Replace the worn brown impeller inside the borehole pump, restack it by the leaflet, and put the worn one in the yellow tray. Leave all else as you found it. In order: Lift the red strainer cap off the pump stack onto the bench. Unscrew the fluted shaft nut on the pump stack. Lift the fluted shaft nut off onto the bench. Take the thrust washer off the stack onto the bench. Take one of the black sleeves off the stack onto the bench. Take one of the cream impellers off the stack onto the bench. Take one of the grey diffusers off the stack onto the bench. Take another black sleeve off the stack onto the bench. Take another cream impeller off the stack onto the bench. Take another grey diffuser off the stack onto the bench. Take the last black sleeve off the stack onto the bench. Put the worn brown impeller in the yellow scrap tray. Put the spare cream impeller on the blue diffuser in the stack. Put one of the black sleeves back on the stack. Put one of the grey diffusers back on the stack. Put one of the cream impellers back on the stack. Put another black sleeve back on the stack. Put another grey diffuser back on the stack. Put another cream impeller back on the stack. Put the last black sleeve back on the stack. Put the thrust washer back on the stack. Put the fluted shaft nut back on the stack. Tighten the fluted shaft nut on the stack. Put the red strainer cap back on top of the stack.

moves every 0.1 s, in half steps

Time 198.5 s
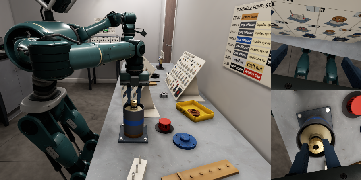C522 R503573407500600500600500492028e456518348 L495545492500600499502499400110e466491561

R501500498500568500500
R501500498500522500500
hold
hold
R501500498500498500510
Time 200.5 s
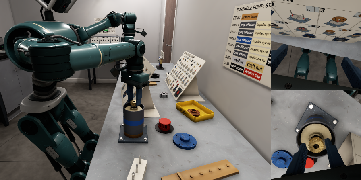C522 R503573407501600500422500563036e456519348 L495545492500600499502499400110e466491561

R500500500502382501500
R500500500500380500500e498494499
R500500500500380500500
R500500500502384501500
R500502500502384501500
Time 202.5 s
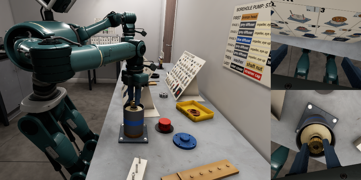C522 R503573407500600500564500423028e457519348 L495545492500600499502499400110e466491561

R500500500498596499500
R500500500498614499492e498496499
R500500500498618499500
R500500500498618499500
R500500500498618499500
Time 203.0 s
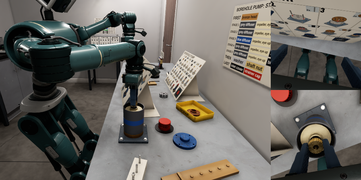C522 R503573406500600500469500405028e456519348 L495545492500600499502499400110e466491561

R500500500500620500500e500494503
R502500501500618500500
R502500501497616500500
R502500501497618500500
R502500501500620500500
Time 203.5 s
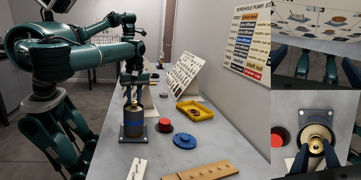C522 R503573406500600500401500487028e456519348 L495545492500600499502499400110e466492561

R502500501500618500500e500496500
R502500501500616500500
R502500501498618499500
R502500501498620499500
R502500501498618499500e500498500
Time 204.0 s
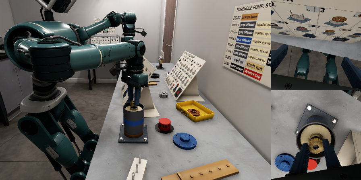C522 R503573406500600500445500584028e456519348 L495545492500600499502499400110e466491561

R503500500498616499500
R503500500498616499500
R503500500498618499500e500496500
R503500500497618500500 Le502506501
R503500500497620500500
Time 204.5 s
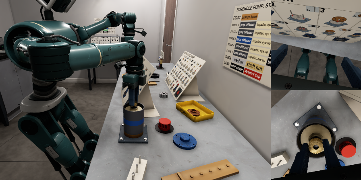C522 R503573407500600501550499587028e456518347 L495545492501600499502499400110e466492561

R503500500497620500500e502498501
R503500500497618500500
R503500500497616500500
R503500500497618500500e502496501
R503500500497610500500
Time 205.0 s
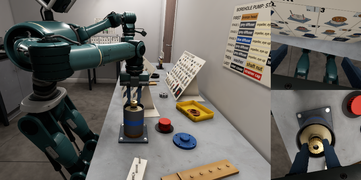C522 R503574407500600500600500492028e456518348 L495545492500600499502499400110e466492561

R501500498499568502500
R501500498500524500500
R501500498500504500500
hold
R501500498500500500510
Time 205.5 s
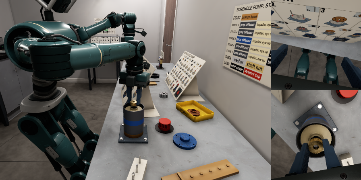C522 R503574407500600500593500462028e456518348 L495545492500600499502499400110e466492561

R501500498500496500508
R501500498500486500500
R500500500500446500500
R499500502500406500500
R499500502502386501500e498494499
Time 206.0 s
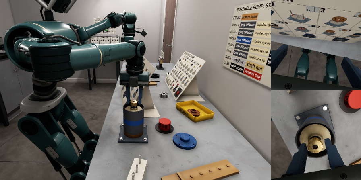C522 R503573406500600500600500501036e456519348 L495545492500600499502499400110e466492561

R500500500502384501500
R500498500500380500500
R500500500500382500500
R500500500502382501500
R500500500502382501500
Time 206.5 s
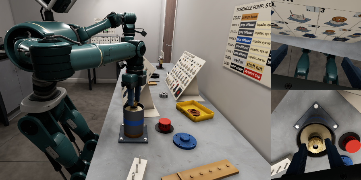C522 R503573407500600500544500590036e457519348 L495545492500600499502499400110e466492561

R500500500501380498500e497498497
R500500500501382498500
R500500500502384501500
R500500500502382501500
R500500500500382500500e498494499
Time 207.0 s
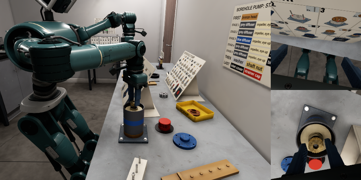C522 R503573407500600500438500579036e456519348 L495545492500600499502499400110e466492561

R500500500500382500500
R500500500502382501500
R500500500502380501500
R500500500500384500500
R500500500500384500500
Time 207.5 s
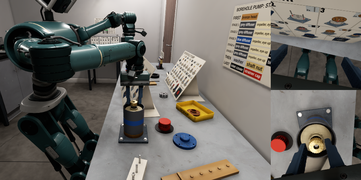C522 R503573406500600500402500479036e456519348 L495545492500600499502499400110e466492561

R500500500502382501500e498496499
R500500500502384501500
R500500500502382501500
R500502500500380500500
R502500501501382498500
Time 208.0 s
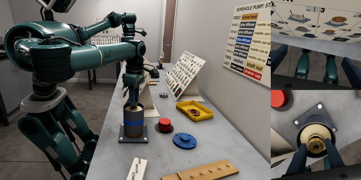C522 R503574406500600500477500403036e457519348 L495545492500600499502499400110e466492561

R500500500502382501500e498498499
R500500500502382501500
R500500500500390500500
R500500500500432500500
R500500500500476500500
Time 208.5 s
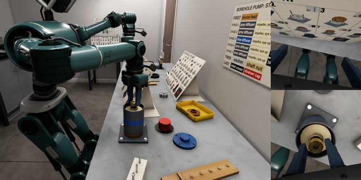C522 R503573407500600500566500425036e456520348 L495545492500600499502499400110e466492561

hold
hold
R500500500500504500487
R500500500500514500500
R500500500500554500500
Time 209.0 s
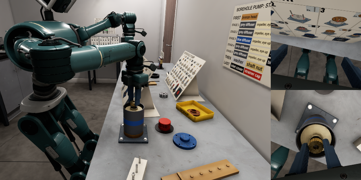C522 R503573407500600500564500423029e456520348 L495545492500600499502499400110e466492561

R501500498500596500500e500494500 Le500502500
R500500500498614499500
R500500500498618499492
R500500500500616500500
R500500500500618500500e500498500
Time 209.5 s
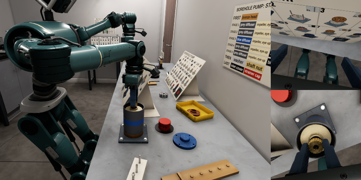C522 R503574406500600500468500405028e456520347 L495545492500600499502499400110e466492561

R502500501498616499500
R502500501497616500500
R502500501499618502500e502496501 Le498500499
R502500501500618500500
R502500501498616499500
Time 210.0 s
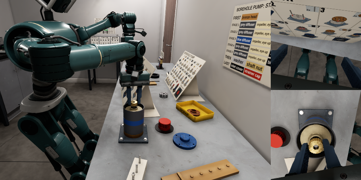C522 R503574406500600500401500486028e456519347 L495545492500600499502499400110e466492561

R502500501498618499500
R502500501498618499500e500498500
R503500503498618499500
R503500503498620499500
R503500503500618497500e498498499
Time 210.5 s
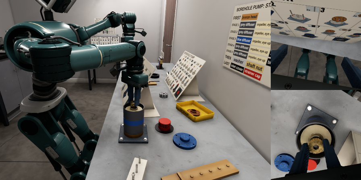C522 R503574406499600500444500583028e457519348 L495545492500600499502499400110e466492561

R504500501500618497500
R504500501498620499500
R503500500498620499500e500496500
R503500500498616499500
R503500500497616500500
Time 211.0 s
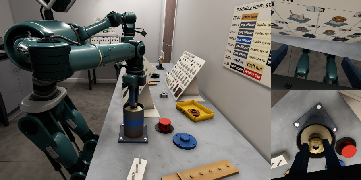C522 R503574407500600501550499587028e456519347 L495545492500600499502499400110e466491561

R503500500497620500500
R503500500497616500500e503494503 Le498500499
R503500500497616500500
R503500500497616500500
R503500500497610500500
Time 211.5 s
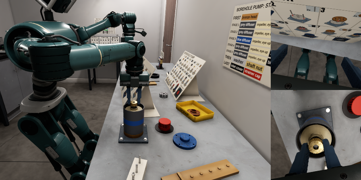C522 R503574407500600500600500493028e456518348 L495545492500600499502499400110e466491561

R503500500500570500500
R501500498500526500500
hold
hold
R501500498500496500510
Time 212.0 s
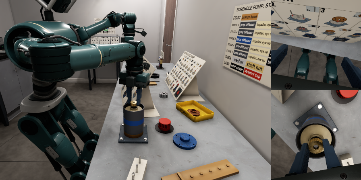C522 R503574407500600500593500462028e456519348 L495545492500600499502499400110e466491561

R501500498500486500508
R500500500500446500500e500496500
R500500500500404500500
R500500500500386500500
R500500500500384500500
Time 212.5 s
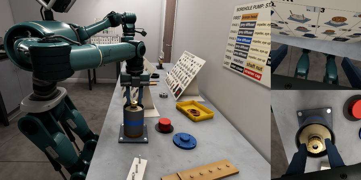C522 R503574406500600500597500523036e456519348 L495545492500600499502499400110e466491561

R500500500500382500500e502496501 Le498500499
R500500500502382501500
R499498502502384501500
R500500500500382500500
R500500500500382500500
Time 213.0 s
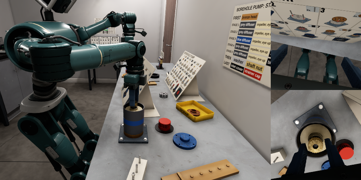C522 R503574406500600500521500598036e457519348 L495545492500600499502499400110e466491561

R500500500502384501500e498496499
R500500500502382501500
R500500500500382500500
R500500500501382498500
R500500500502384501500
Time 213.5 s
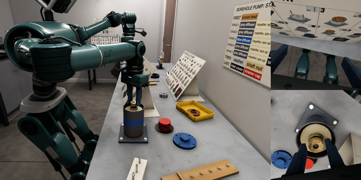C522 R503574407500600500422500562036e456519348 L495545492500600499502499400110e466491561

R500500500502382501500e498496499
R502500501502382501500 Le504506498
R500500500500382500500
R500502500500384500500
R500500500502382501500
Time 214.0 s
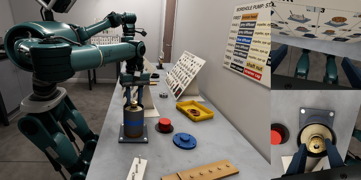C522 R503574407500600500410500457036e457519348 L495545492500600499502499400110e466492561

R500500500502382501500
R500500500502382501500e498496499
R500500500500382500500
R500500500501384498500
R500500500502382501500
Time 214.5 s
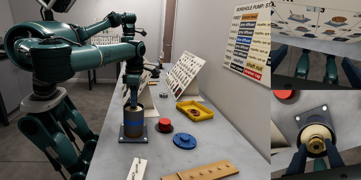C522 R503574407500600500498500400036e456519348 L495545492500600499502499400110e466492561

R501500498502380501500
R500500500500390500500e500496500
R500500500500432500500
R500500500500476500500
R500502500500496500500
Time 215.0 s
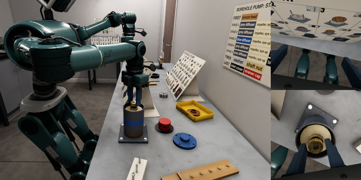C522 R503574407500600500568500426036e457519348 L495545492500600499502499400110e467491561

R500500500
R500500500500502500487
R500500500500504500500
R500500500500512500500
R501500498500552500500
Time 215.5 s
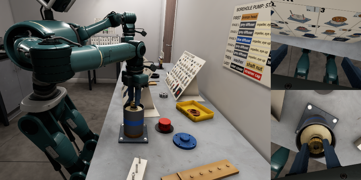C522 R503574407500600500560500420028e457519348 L495545492500600499502499400110e467491561

R501500498498594499500
R500500500498610499493
R500500500500614500500e500494500 Le498500499
R500500500500614500500
R500500500498616499500
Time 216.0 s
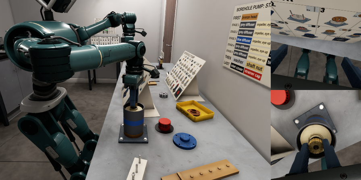C522 R503574406500600500461500408028e456519347 L495545492500600499502499400110e466491561

R500500500497616500504
R500500500499614502500
R502500501500614500500e502494501 Le500502500
R502500501498616499500
R502500501498616499500
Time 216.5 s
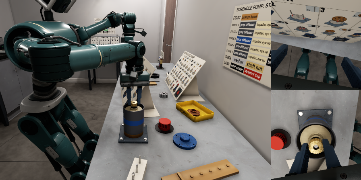C522 R503574406500600500400500492028e456519348 L495545492500600499502499400110e466492561

R502500501498612499500
R502500501500594500500
R503500503500576500500
R503500503500566500500e500496500
R503500503498564499500
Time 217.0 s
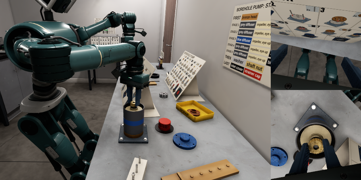C522 R503574406499600500425500566028e456519348 L495545492500600499502499400110e466492561

R503500503498564499500
R503500503500564497500
R504500501500564497500
R504500501500566497500
R504500501498564499500e500494500
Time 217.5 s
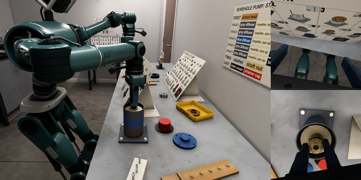C522 R503574406500600500476500597028e456519348 L495545492500600499502499400110e466492561

R504500501498564499500
R504500501498564499500
R504500501500566497500
R503500500500564497500
R503500500498564499500
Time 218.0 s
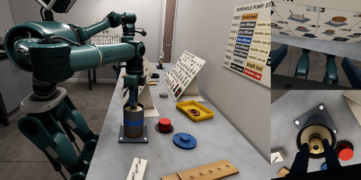C522 R503574407500600500536500593028e456519348 L495545492500600499502499400110e466492561

R503500500498566499500
R503500500498566499500e500494500
R503500500498564499500
R500500500500490500500
R499500502500462500490
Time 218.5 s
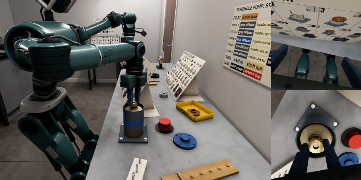C522 R503574406500600500560500580029e456519347 L495545492500600499502499400110e466492561

hold
hold
hold
R500500500502500501510
hold
hold
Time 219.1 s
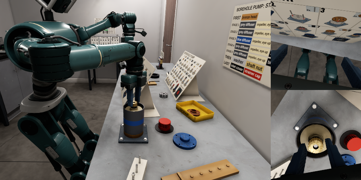C522 R503574407500600500559500581038e456519347 L495545492500600499502499400110e466492561

hold
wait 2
R500488500
R502470501499496502532
R512448504499482502500
R527440508500462500500
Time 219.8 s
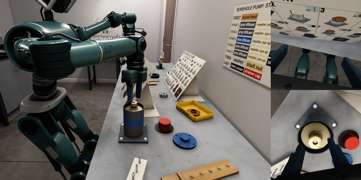C522 R504568407499600500554500584052e457517348 L495545492500600499502499400110e466492561

R544468515501434498500
R558510521502412501500
R565540521500402500500
R566552520500400500500
R565554521500400500500
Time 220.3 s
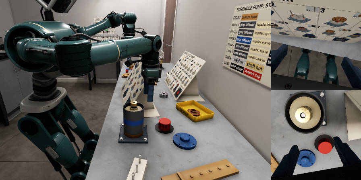C522 R519570412499600500478500598070e467519358 L495545492500600499502499400110e466492561

R565554521501400498500
R565558521501400498500e532516549
R563562520501404498500e533518555
R553568517501420498500e525530548
R538574513501438498500
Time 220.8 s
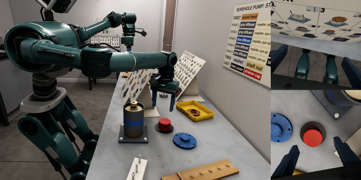C522 R536587417499600500410499545070e477525373 L495545492500600499502499400110e466492561

R522564505501464498500
R509548502501486498500
R503526500498496499500
hold
hold
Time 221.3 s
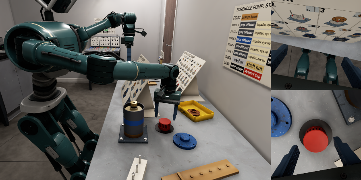C522 R539597418500600499404500529070e478530377 L495545492500600499502499400110e466492561

hold
R500518500
R499538502
R499546502
R502542501
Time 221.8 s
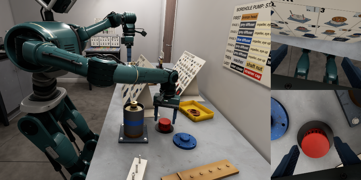C522 R539604418500600499404500529070e478533378 L495545492500600499502499400110e466492561

R500530500
R500516500
hold
hold
R500500500500500500482
